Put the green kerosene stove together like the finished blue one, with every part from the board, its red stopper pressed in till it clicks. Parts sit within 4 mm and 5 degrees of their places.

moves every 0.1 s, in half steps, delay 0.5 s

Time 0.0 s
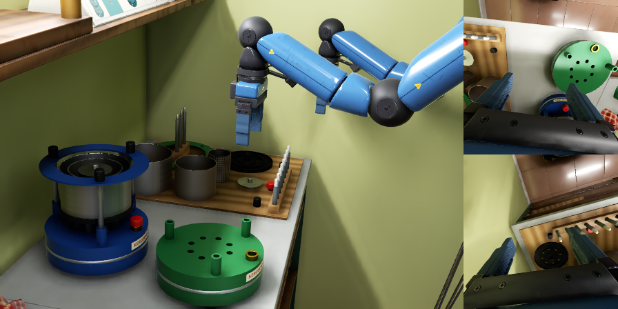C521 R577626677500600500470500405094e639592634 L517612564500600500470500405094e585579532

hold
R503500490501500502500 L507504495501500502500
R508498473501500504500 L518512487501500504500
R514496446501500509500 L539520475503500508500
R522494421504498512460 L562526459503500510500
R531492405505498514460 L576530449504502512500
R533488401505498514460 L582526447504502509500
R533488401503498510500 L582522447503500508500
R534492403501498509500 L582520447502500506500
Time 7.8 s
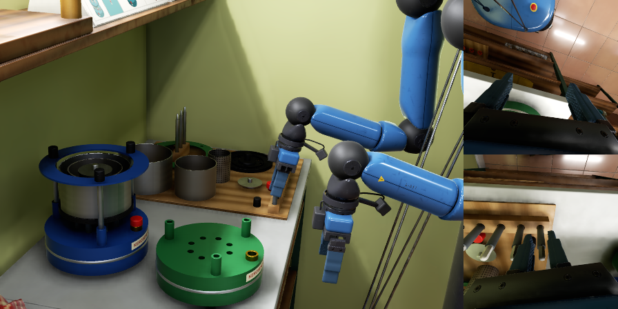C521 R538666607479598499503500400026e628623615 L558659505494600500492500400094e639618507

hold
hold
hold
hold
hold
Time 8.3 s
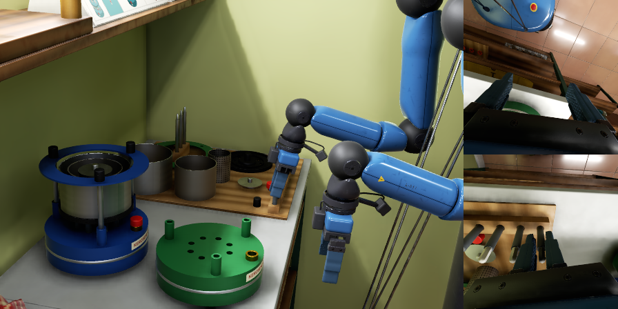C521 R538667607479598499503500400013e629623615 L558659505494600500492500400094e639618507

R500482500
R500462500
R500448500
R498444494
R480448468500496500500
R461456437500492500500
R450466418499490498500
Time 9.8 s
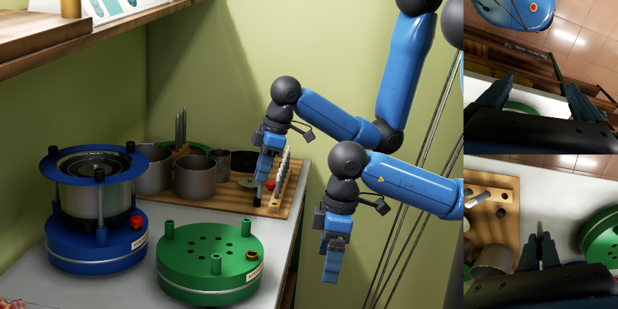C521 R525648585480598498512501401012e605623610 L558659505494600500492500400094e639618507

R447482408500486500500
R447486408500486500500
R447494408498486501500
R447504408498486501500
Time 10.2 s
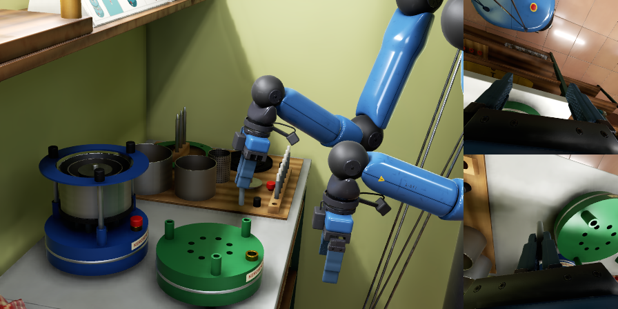C521 R513643565480598496522500402012e589619600 L558659505494600500492500400094e639618507

R449514411498488501500
R455524422498490501500
R463532438498490501500
R477532465
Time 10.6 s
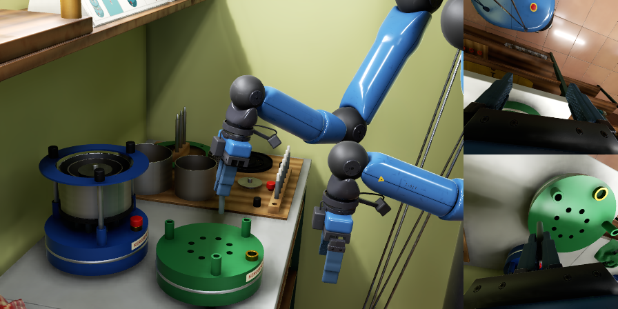C521 R501640544481598494532501405012e575610588 L558659505494600500492500400094e639618507

R491526487
R499516498
hold
hold
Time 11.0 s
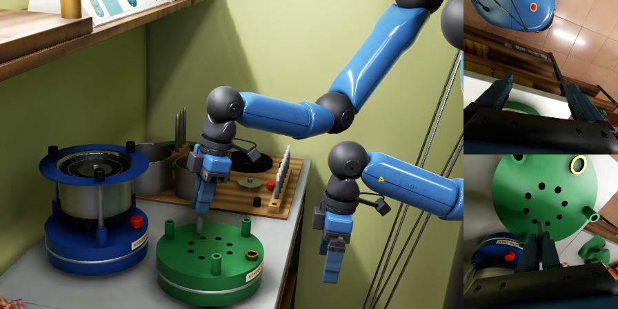C521 R490642525482598492541500409012e565598576 L558659505494600500492500400094e639618507

hold
R500500503
R498502504
R499504506
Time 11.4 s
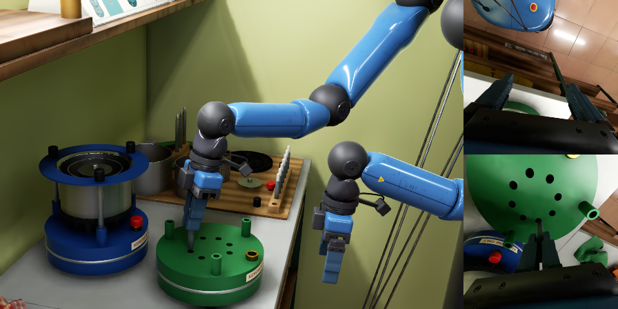C521 R487648520481598491543500410012e562593573 L558659505494600500492500400094e639618507

R500508503
R501510502
R500508500
R500510500
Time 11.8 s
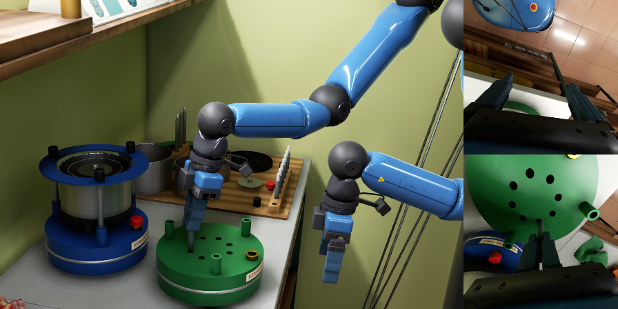C521 R487648520481598491543500410012e562594573 L558659505494600500492500400094e639618507

R500510500
R500510500
R498508501
R501508502
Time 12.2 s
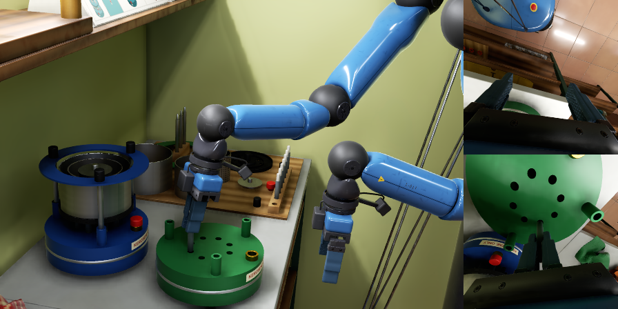C521 R487650521481598491543500410012e562594573 L558659505494600500492500400094e639618507

R501510502
R500512500
R498510501
R498508501
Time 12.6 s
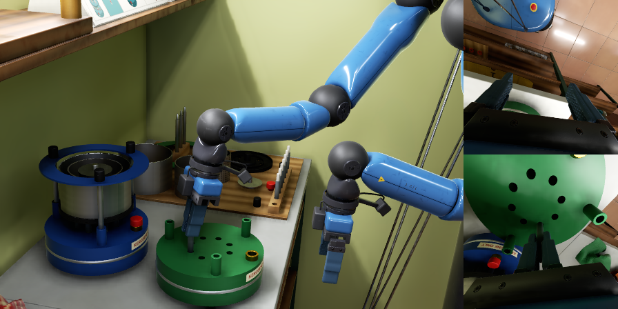C521 R487652520481598491543500410012e562594573 L558659505494600500492500400094e639618507

R501510502
R501510502
R498510501
R498508501
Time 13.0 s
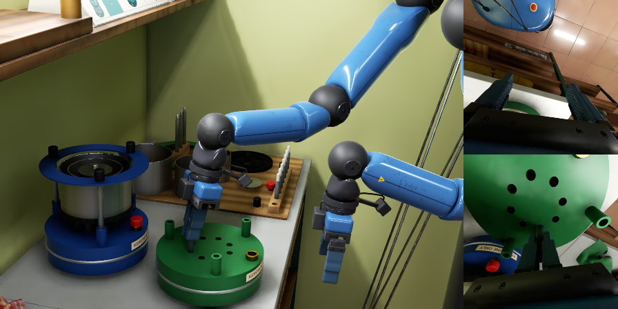C521 R487655520481598491543500410012e562594573 L558659505494600500492500400094e639618507

R498508501
R501510502
hold
R498502501
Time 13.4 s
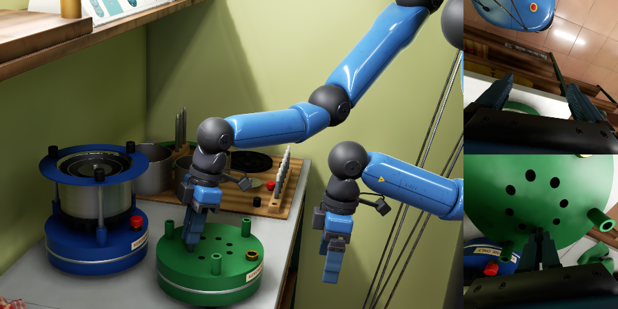C521 R487657520481598491543500410012e562594573 L558659505494600500492500400094e639618507

hold
hold
R498502501500500500510
R498502501500500500507
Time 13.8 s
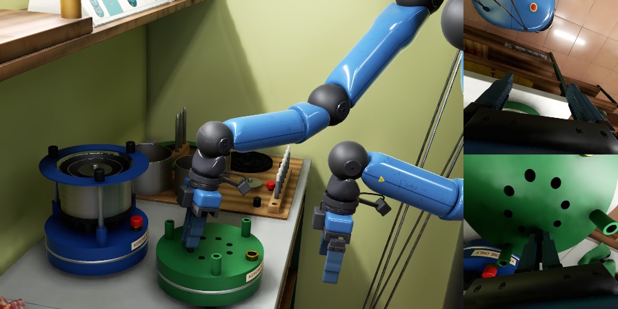C521 R487658520481598491543500410012e562593573 L558659505494600500492500400094e639618507

hold
hold
hold
hold
hold
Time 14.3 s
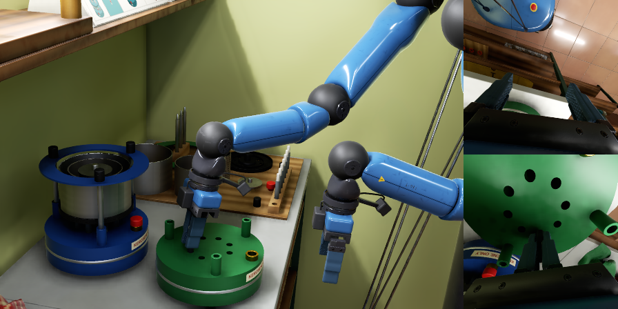C521 R487659520482598491543499410012e562593573 L558659505494600500492500400094e639618507

hold
hold
hold
hold
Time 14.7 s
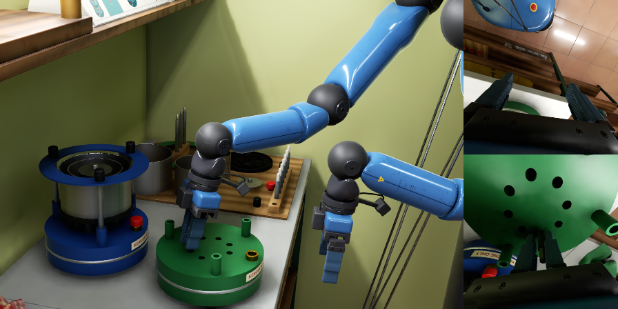C521 R486659521481598491543500410019e561593573 L558659505494600500492500400094e639618507

hold
hold
hold
R501480502
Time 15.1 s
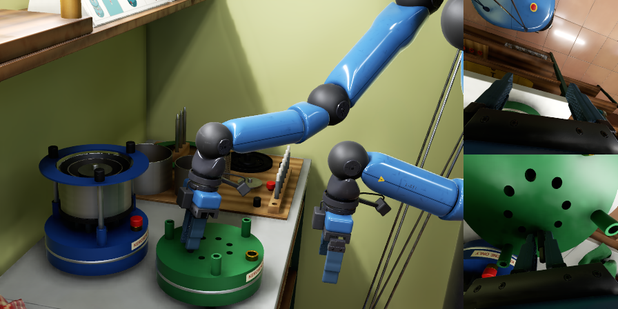C521 R487659520481598491543500410019e561593573 L558659505494600500492500400094e639618507

R500460500
R500440500
R502430503
R509436513
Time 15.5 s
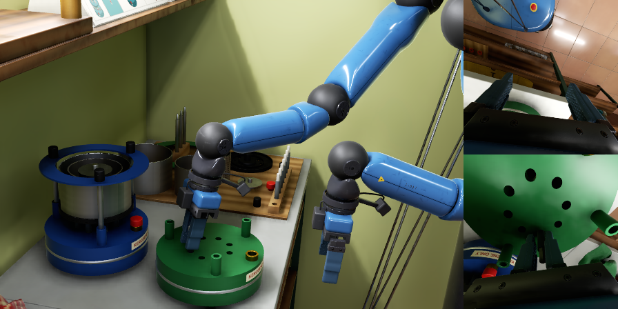C521 R487659520481598491543500410019e562593573 L558659505494600500492500400094e639618507

R519450531500504500500
R532466559500508503500
R543476582500510503500
R551486594500512503500
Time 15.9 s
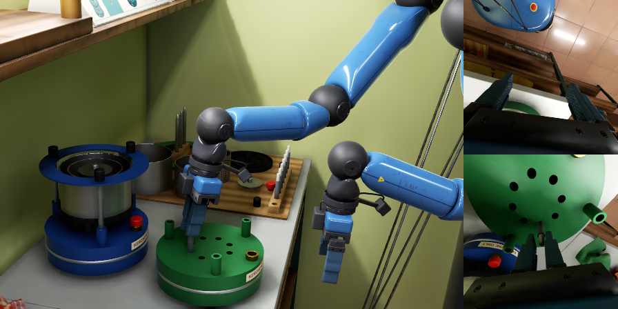C521 R487649521481598490543500410019e562594574 L558659505494600500492500400094e639618507

R553492595500512503507
R554498597500512503500
R554502597500514503500
R553506595501514504500
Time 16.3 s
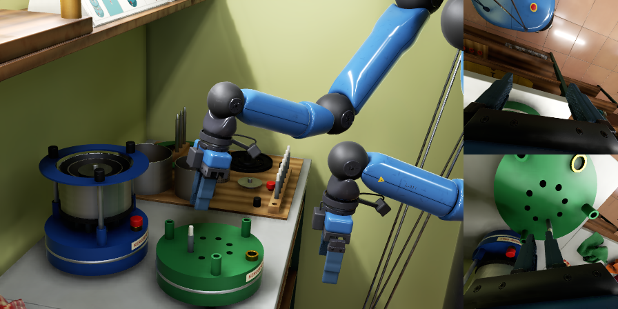C521 R492639530479597491540500408019e566600578 L558659505494600500492500400094e639618507

R553506595501514504500
R552506598500516503500
R552508598500516503500
R552510598501516502500
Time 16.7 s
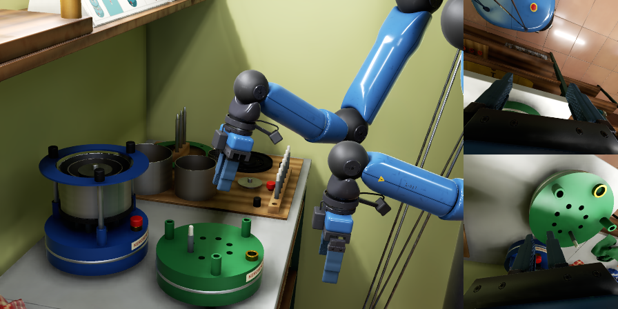C521 R503637551476597491532499405026e578612591 L558659505494600500492500400094e639618507

R554510597501518502500
R554512597500518500500
R554514597500518497500
R553520595503516493500
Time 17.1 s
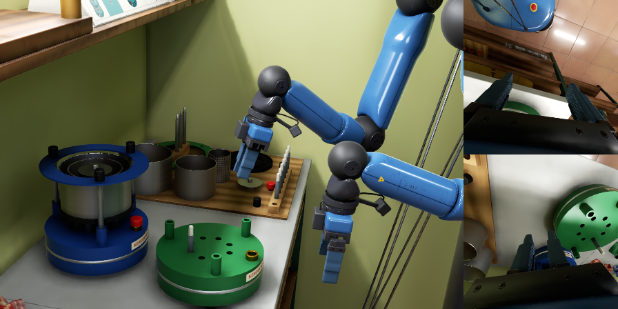C521 R515638571472596493521499402026e593620603 L558659505494600500492500400094e639618507

R553528592503516490500
R549536583501514492500
R541542569501510492500
R527540545501506492500
